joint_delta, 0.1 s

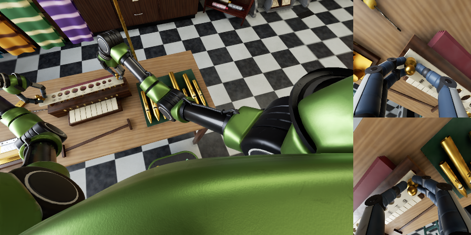R joints -31 44 70 15 -77 158, 649 160 148, 0 0 -100, -58 -82 0, 13, tips 0 -18 144, 12 8 145, -12 16 147. L joints 38 46 65 42 -108 102, 616 556 145, -1 0 -100, 58 -82 0, 13, tips 0 15 144, 12 -20 147, -12 -12 145. Torso joints 551. Base. Head -16 68. Camera 89 -13 751, 35 -10 -93, -28 -96 0

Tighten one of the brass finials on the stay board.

R505507487550482424487t500501500m500498499 L500493517490537561487t500500500i500501500 B500500500
